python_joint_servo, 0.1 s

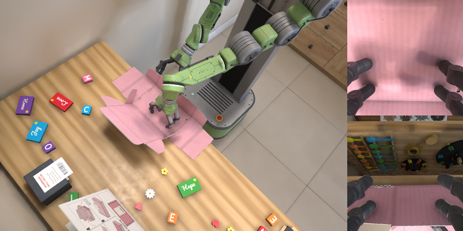R joints -21 -43 61 80 0 -64 -48, 521 -98 30, 72 1 -69, -2 100 0, 80, tips 19 -48 147, 18 48 147, -18 48 146, -18 -48 147. L joints -16 48 20 17 30 -98 -44, 667 29 18, 7 -1 -100, 0 100 -1, 81, tips 19 48 146, 18 -48 147, -18 -48 146, -18 48 147. Torso joints 703. Base. Camera 1129 355 1140, -40 -23 -89, -70 70 13
right.servo_j([-0.360, -0.750, 1.068, 1.390, -0.003, -1.121, -0.846])
right.gripper.move(0.080)
right.move_thumb(0.019, -0.048, 0.147)
right.move_index(0.018, 0.048, 0.147)
right.move_middle(-0.018, 0.048, 0.146)
right.move_ring(-0.018, -0.048, 0.147)
left.servo_j([-0.280, 0.835, 0.357, 0.300, 0.520, -1.713, -0.765])
left.gripper.move(0.081)
left.move_thumb(0.019, 0.048, 0.146)
left.move_index(0.018, -0.048, 0.147)
left.move_middle(-0.018, -0.048, 0.146)
left.move_ring(-0.018, 0.048, 0.147)
torso.move(0.703)
base.move(0.000, 0.000, 0.000)

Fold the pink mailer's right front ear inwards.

right.servo_j([-0.206, -0.746, 1.108, 1.356, 0.184, -1.204, -1.034])
right.move_middle(-0.018, 0.048, 0.147)
right.move_ring(-0.018, -0.048, 0.146)
left.servo_j([-0.286, 0.823, 0.321, 0.307, 0.487, -1.671, -0.772])
left.gripper.move(0.079)
left.move_thumb(0.019, 0.047, 0.147)
left.move_index(0.018, -0.048, 0.149)
left.move_ring(-0.018, 0.048, 0.146)
torso.move(0.702)
